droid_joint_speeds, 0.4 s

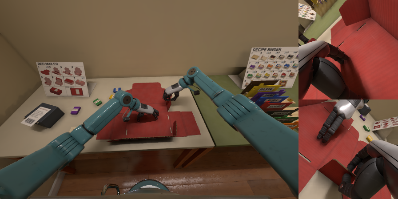R joints 69 13 -49 34 89 -78 -85, 585 -125 56, 0 7 -100, -3 100 7, 0, tips 18 36 106, 19 51 107, 6 44 74. L joints 42 14 -45 83 57 -70 -40, 475 12 16, 2 -1 -100, -19 98 -2, 95, tips 16 6 123, 21 -104 125, 4 -104 125. Torso joints 331. Base. Head 0 48. Camera 136 1 566, 67 0 -74, 0 -100 0

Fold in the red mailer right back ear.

[-0.31, 0.51, -0.13, 1.21, 0.04, 0.20, 0.55, 1.00, 0.003, 0.036, -0.021, 0.007, -0.030, -0.023, 0.000, 0.001, -0.006, 0.00, 0.00, 0.00, 0.00, 0.00, 0.00, 0.00, 0.00, 0.000, 0.000, 0.000, 0.000, 0.000, 0.000, -0.001, -0.005, -0.001, 0.001, 0.000, 0.000, 0.000, 0.00, 0.00]
